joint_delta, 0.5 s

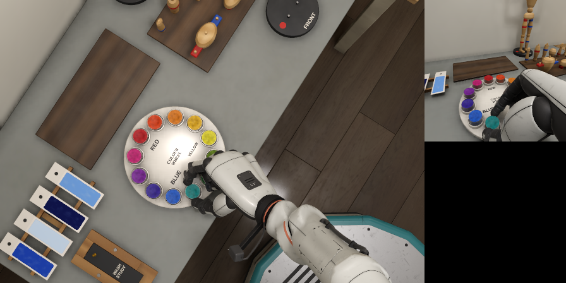R joints 11 31 138 -15 -46 65, 581 20 39, 25 49 -83, 91 -42 3, 12, tips 22 43 177, 22 91 178, 9 62 94, -14 59 84, -30 57 76. Torso joints 523. Base. Camera 559 -19 1357, 5 -4 -100, -72 -70 0

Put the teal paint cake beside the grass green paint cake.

R500503500503497498502t500498500i500502500m501500499r500500501l500500500
